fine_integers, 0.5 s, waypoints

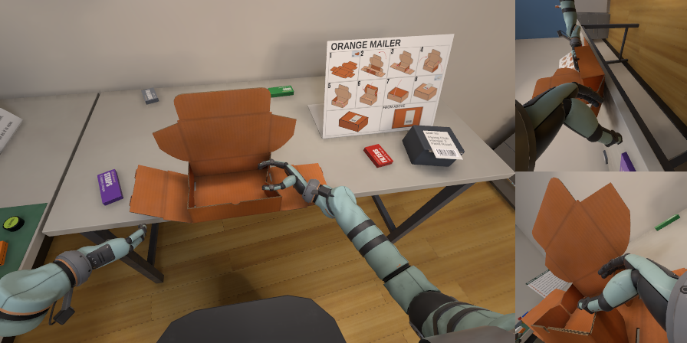R 466 -88 75, 0 100 -4, 100 0 9, 56, tips 19 6 105, 18 74 106, 7 74 105. L 356 258 55, 72 14 -68, -23 97 -5, 62, tips 13 -2 105, 18 -76 105, 4 -77 105. Base. Head -8 49. Camera 107 -10 587, 59 -10 -80, -15 -99 1
46612,-8763,7505,-11899,-13087,-12578,5591,1917,558,10503,1800,7407,10575,736,7412,10548,35571,25842,5526,-2996,23036,616,6221,1263,-184,10465,1764,-7614,10540,359,-7716,10501,0,0,0,-1479,8472

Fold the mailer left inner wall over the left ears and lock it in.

46660,-8756,6790,-11864,-12872,-12509,5864,1290,428,10476,1786,7465,10570,330,7535,10544,36258,25588,4476,-3733,20404,1711,6177,1276,-186,10418,1687,-7660,10536,356,-7714,10516,4,6,0,-1476,8471
